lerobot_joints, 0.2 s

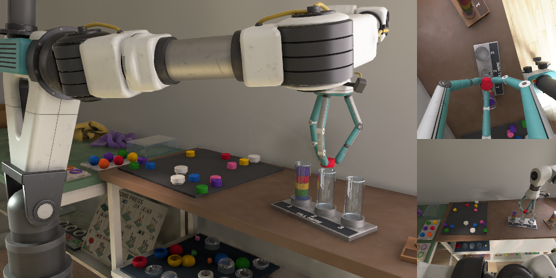R joints 106 70 -91 93 -87 98 69, 525 -390 140, 0 0 -100, -70 72 0, 27, tips 0 -19 199, 17 10 199, -18 10 199. Torso joints 271. Base. Camera -293 -916 388, 64 73 -21, 75 -66 0
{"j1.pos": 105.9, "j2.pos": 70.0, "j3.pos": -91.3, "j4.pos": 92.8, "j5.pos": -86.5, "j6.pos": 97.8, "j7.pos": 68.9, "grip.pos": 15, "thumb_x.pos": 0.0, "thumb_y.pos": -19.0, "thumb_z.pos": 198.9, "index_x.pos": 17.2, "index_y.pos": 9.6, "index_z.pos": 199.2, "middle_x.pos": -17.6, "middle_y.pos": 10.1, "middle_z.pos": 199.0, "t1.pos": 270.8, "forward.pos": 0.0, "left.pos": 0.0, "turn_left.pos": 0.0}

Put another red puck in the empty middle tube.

{"j1.pos": 105.0, "j2.pos": 70.2, "j3.pos": -91.6, "j4.pos": 93.0, "j5.pos": -86.9, "j6.pos": 96.6, "j7.pos": 68.9, "grip.pos": 7, "thumb_x.pos": 0.0, "thumb_y.pos": -15.2, "thumb_z.pos": 197.8, "index_x.pos": 10.5, "index_y.pos": 6.2, "index_z.pos": 196.9, "middle_x.pos": -11.4, "middle_y.pos": 6.7, "middle_z.pos": 196.9, "t1.pos": 270.8, "forward.pos": 0.1, "left.pos": -0.2, "turn_left.pos": 0.0}
